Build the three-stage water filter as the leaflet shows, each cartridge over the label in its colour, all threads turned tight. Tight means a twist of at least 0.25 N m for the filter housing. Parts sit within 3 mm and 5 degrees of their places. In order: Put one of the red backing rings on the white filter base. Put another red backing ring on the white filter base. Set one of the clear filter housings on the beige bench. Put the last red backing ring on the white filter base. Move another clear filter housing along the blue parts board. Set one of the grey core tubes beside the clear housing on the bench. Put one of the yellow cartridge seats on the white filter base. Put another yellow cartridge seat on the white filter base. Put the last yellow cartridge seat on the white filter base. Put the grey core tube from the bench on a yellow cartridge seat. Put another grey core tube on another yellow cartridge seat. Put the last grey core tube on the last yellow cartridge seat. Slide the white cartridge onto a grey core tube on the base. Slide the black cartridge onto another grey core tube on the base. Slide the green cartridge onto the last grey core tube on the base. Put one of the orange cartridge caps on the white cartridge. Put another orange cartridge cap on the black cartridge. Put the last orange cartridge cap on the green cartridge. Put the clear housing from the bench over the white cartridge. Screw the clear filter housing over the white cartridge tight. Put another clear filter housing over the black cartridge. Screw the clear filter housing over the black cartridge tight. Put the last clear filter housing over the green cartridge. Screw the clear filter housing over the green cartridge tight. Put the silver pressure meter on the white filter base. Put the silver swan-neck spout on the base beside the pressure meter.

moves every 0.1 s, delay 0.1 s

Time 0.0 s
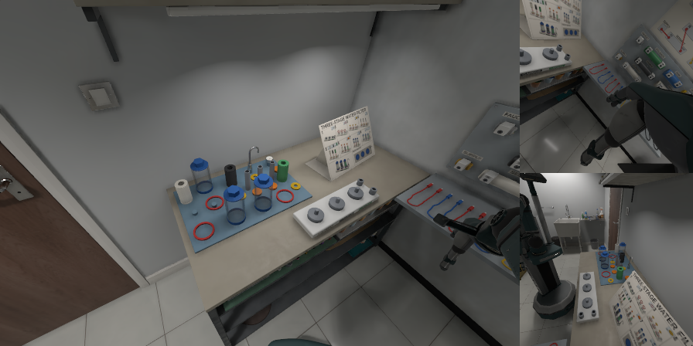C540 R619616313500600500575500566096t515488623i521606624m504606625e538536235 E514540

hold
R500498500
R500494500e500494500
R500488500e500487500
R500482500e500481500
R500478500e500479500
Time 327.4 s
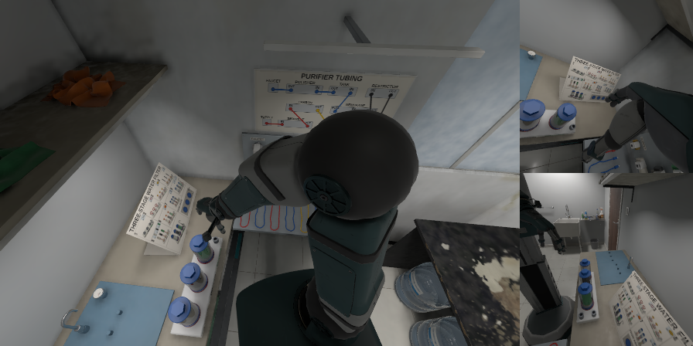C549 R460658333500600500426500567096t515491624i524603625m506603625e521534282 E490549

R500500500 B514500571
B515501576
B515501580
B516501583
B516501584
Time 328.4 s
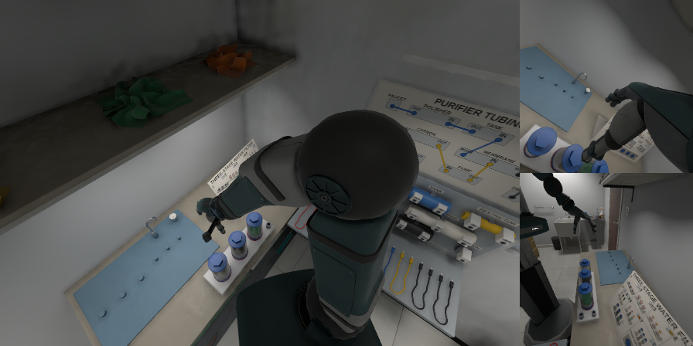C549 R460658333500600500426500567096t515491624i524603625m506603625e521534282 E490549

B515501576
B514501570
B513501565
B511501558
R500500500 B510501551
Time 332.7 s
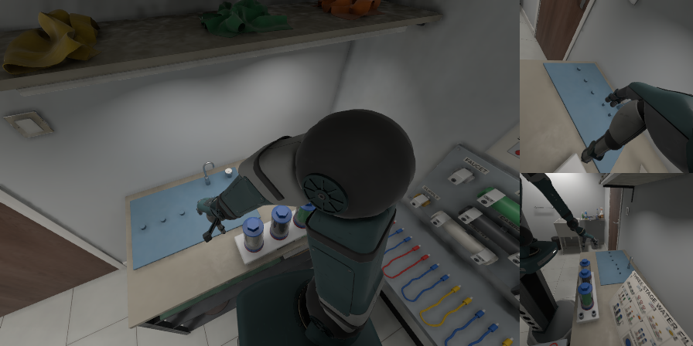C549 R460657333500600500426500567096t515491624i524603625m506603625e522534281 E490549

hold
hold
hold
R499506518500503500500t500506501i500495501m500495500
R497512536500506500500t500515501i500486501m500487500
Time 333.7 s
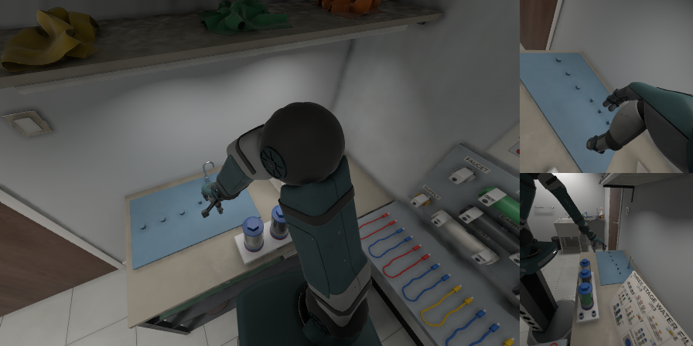C549 R458666360501600499437501578062t515509625i523585626m506585626e511543302 E490549

R499517557501507500500t500510499i500496500m500495499
R500517557501507500500t501521497i500489499m500489498
R500517556501506501500t500504500i500497500m500497500
R501517556501506500500t500492501i500502500m500503501
R501517556501506500500t499486501
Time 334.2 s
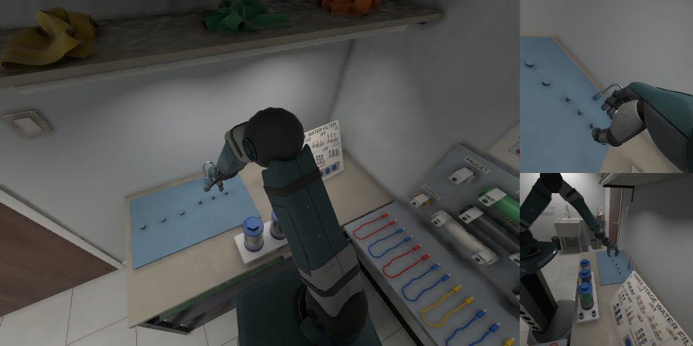C549 R456675389500600499447501585039t516523624i523578625m506577625e506557319 E490549

R502516556501505500500
R502516556501505500500
R502516556501505500500
R503517556501505501500
R503516553501504500500
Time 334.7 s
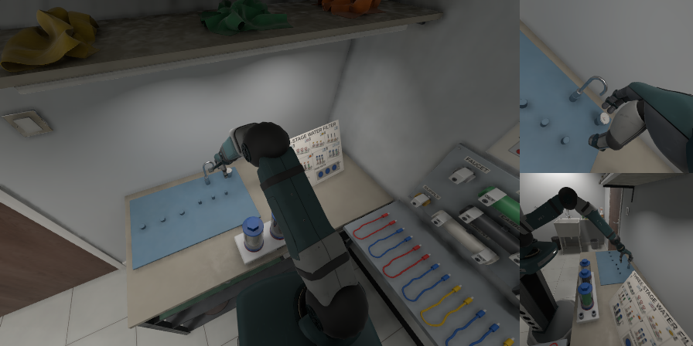C549 R457684418500600499455501589056t515511624i523582625m506582626e504578335 E490549

R503513547501503500500
R503509534501503500500
R502506521
R501502511
R501500504
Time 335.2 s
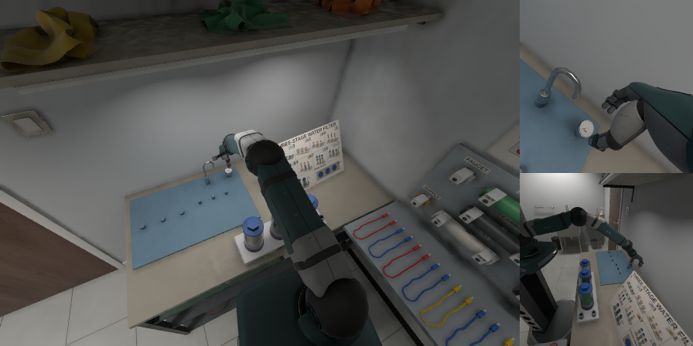C549 R458690436500600499459501591056t515511624i523582625m506582626e505593342 E490549

hold
hold
hold
hold
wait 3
R499511500
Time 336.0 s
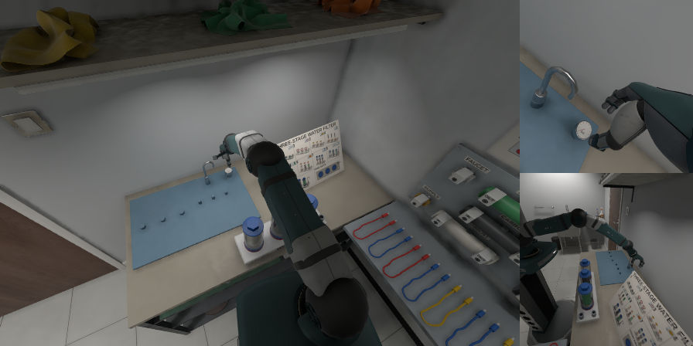C549 R458689437500600500459500591056t515511624i523582625m506582626e505593342 E490549

R499522499
R499527499
R500524500
R500517500
R500510500
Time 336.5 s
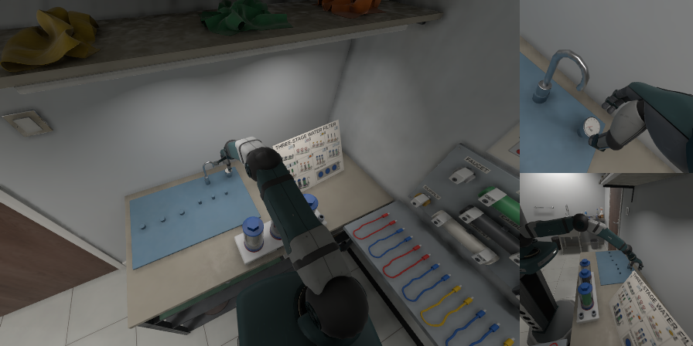C549 R458700436500600499459501591056t515511624i523582625m506582626e504601344 E490549

R500505500
hold
hold
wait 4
R500503499
R501508499
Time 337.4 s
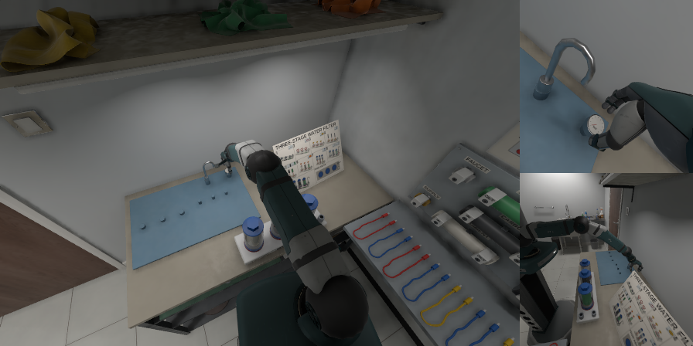C549 R458702436500600500459500591056t515511624i523582625m506582626e504602344 E490549

R501513499
R500515500
R500512500501500501500
R500507500
R500503500500500500500
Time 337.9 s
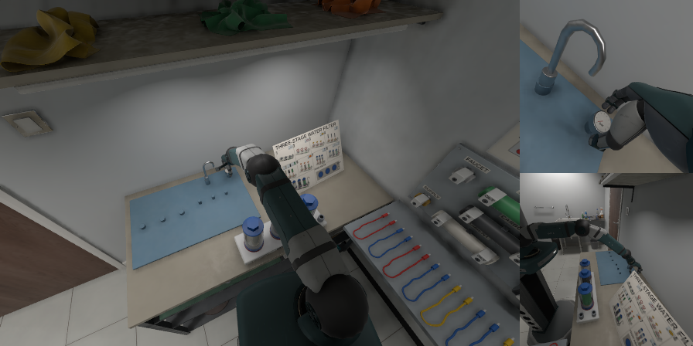C549 R458708436500600500459500591056t515511624i523582625m506582626e504607344 E490549

hold
hold
hold
Rt500508500i500494500m500494500
Rt500514500i500488500m500488500
Ri500488500m500488500
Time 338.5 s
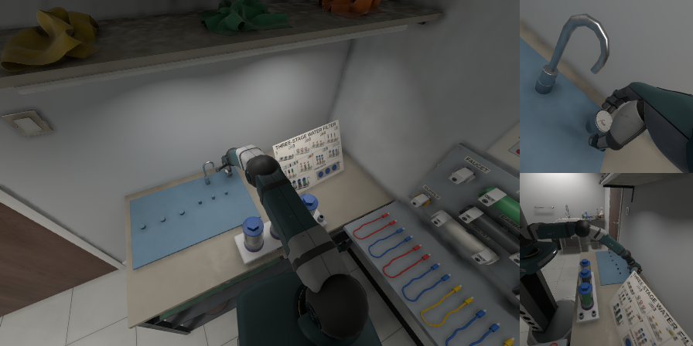C549 R458709436500600500459500591050t515514624i523579625m506580626e503607344 E490549

Rt500511500i500488500m500487500
Rt500499500i500496500m500496500
Rt501507498i500497499m500497498
Rt502516496i499496498m500496497
Rt502521495i499494498m500494497
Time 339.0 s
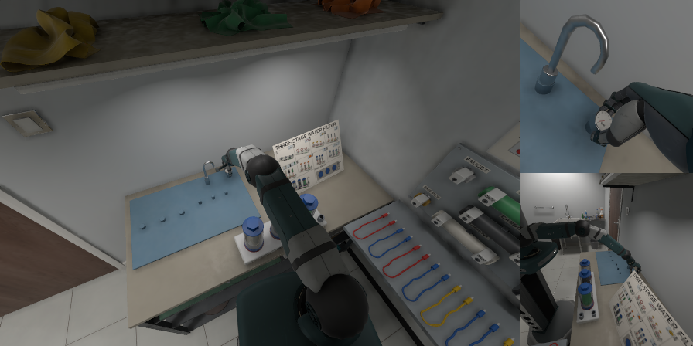C549 R458709436500600500459500591037t515519625i524571626m506571626e504607344 E490549

Ri499492498m500492497
Ri499490498m500490497
hold
hold
R500484500
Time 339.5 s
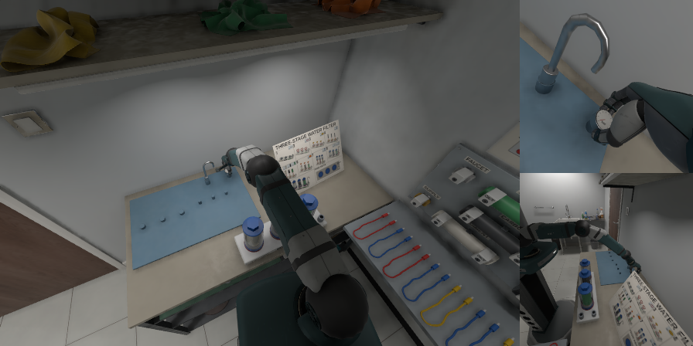C549 R458709436500600500459500591035t515521624i524571625m506571625e503607344 E490549

R500470500
R500469500
R500479500
R500490500
R500496500
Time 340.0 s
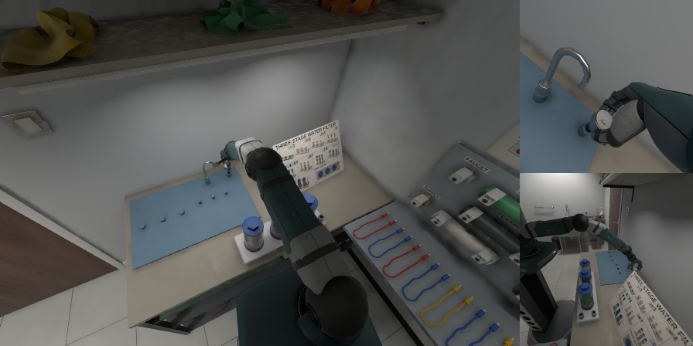C549 R458698436500600500459500591035t515521624i524571625m506571625e504598343 E490549

hold
hold
hold
R508485497500501500500
R517471492500502500500
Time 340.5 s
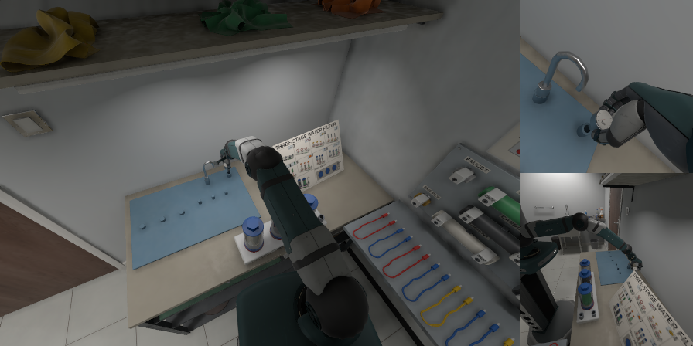C549 R459695435500600500460500591035t515521624i524571625m506571625e505595342 E490549

R530468486500504500500
R541476481500505500500
R546480479500505500500
R546480478499506500500
R546480477499506500500
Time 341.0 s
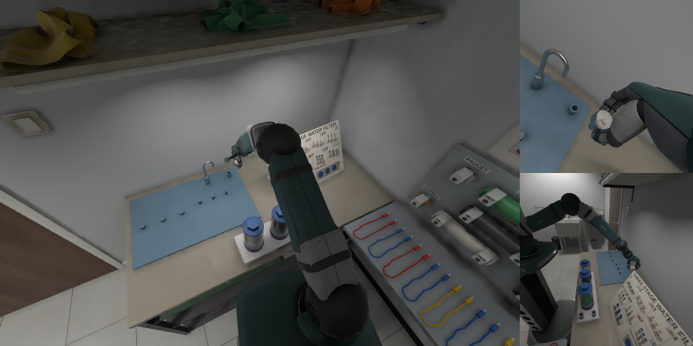C549 R479682426499600501468499595035t515521624i524571625m506571625e514573336 E490549

R547480477499506499500
R547480476499506499500
R546480476499507500500
R546481476500507500500
R546482475499507499500
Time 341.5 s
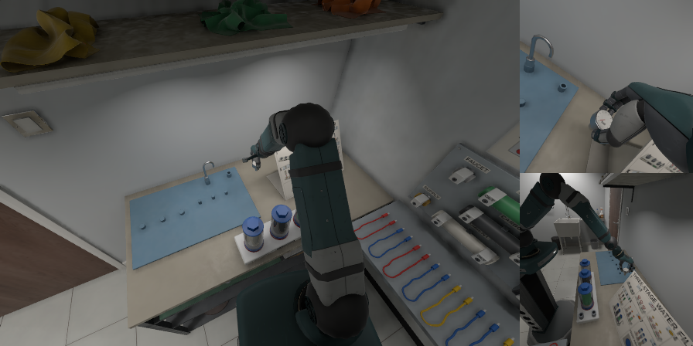C549 R502672413499600501479499598035t515521624i524571625m506571625e525556326 E490549

R547483474499507499500
R547484473499508500500
R547487473500509500500
R547490472500509500500
R547491471499509500500
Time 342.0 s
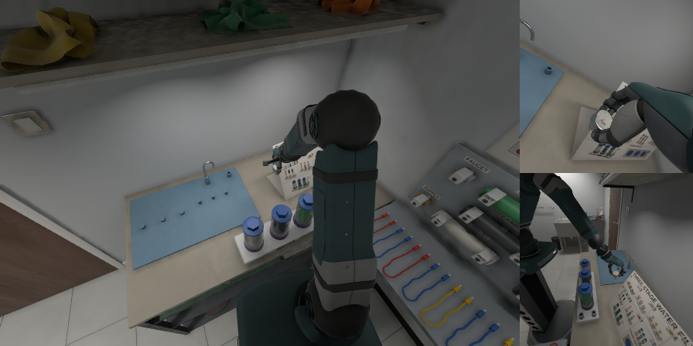C549 R526664399500600501494499600035t515521624i524571625m506571625e535544313 E490549

R547491471499510500500
R547490470499510500500
R547490469499511499500
R547491469499511499500
R547491469500512500500
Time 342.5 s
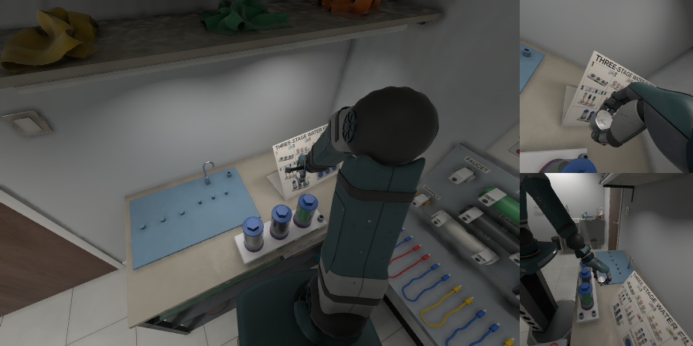C549 R549659383500600500513500599035t515521624i524571625m506571625e542537299 E490549

R546493468500512500500
R545498468499512500500
R541513471499511500500
R534529477499510500500
R524539484500507499500
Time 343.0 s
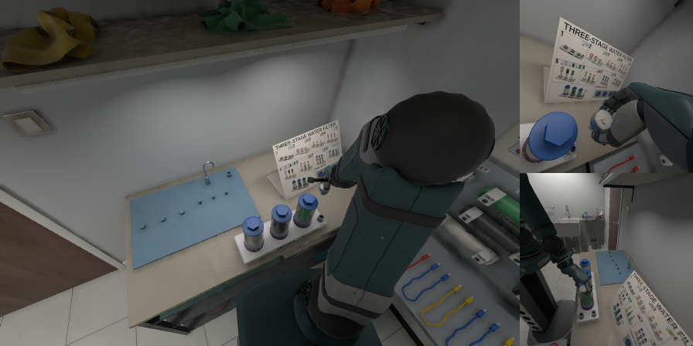C549 R569663368499600500533500594035t515521624i524571625m506571625e548536295 E490549

R514540491500504499500
R507531495
R504519498
R502509499
hold
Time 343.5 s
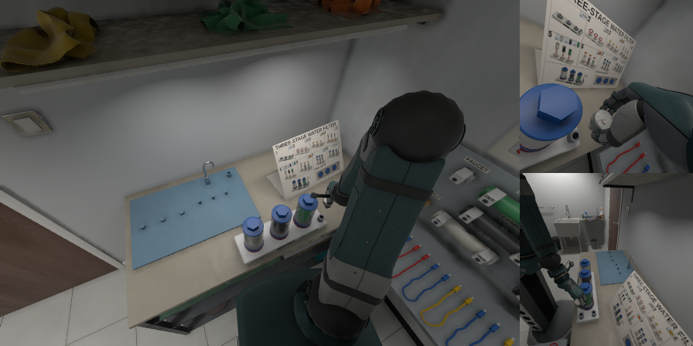C549 R572677365500600500537500593035t515521624i524571625m506571625e554542307 E490549

hold
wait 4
R500514499
R499528498
R499536498
R499534498
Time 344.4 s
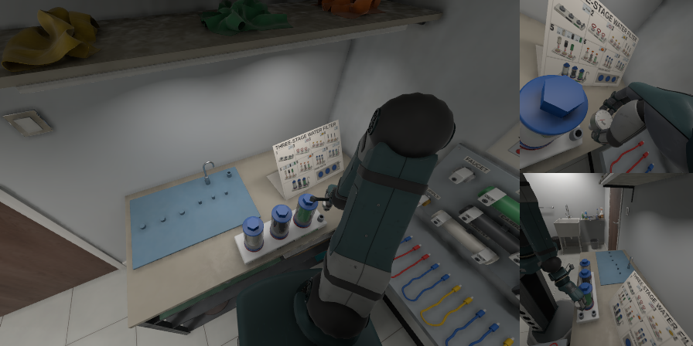C549 R572685364500600500537500593035t515521624i524571625m506571625e557549315 E490549

R499525498
R500515499
R500507500
hold
R500499500
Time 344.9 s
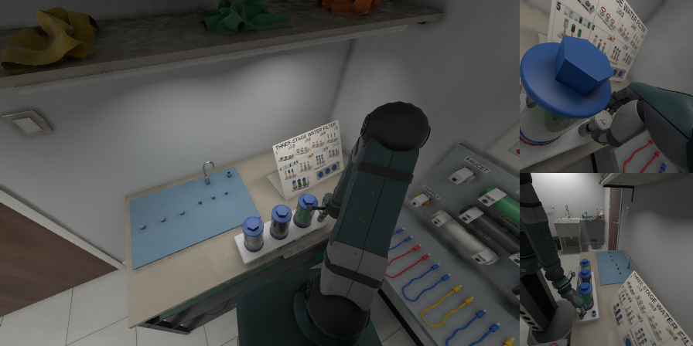C549 R572695364500600500537500593035t515521624i524571625m506571625e560555322 E490549

hold
hold
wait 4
R500502500
R500504501
R500505501
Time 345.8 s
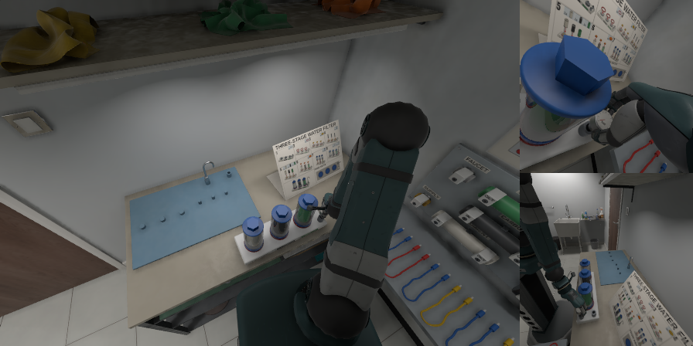C549 R572695364500600500537500593035t515521624i524571625m506571625e560556323 E490549

R500505500
R500505499
R500504500
hold
R500501500
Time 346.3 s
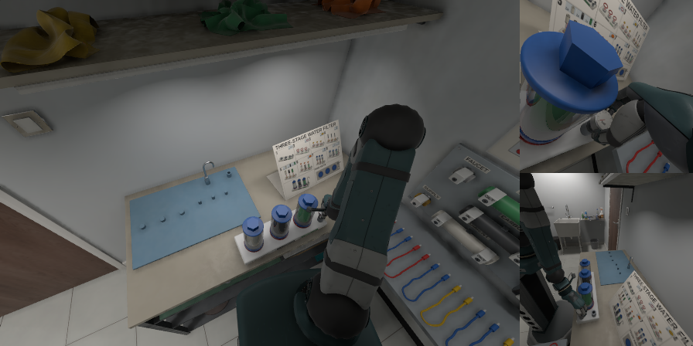C549 R572697364500600500537500593035t515521624i524571625m506571625e561557324 E490549

hold
hold
Rt502519496i498490498m500492498
hold
R500501500
R500506500
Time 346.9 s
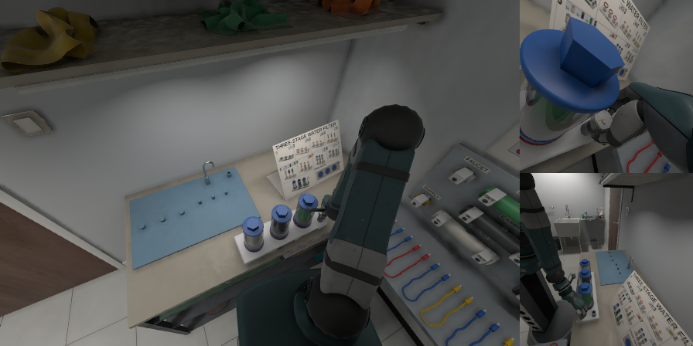C549 R572698364500600500537500593035t515521624i524571625m506571626e561558325 E490549

R500512500
R500513500
R500511500
R500507500
R500505500
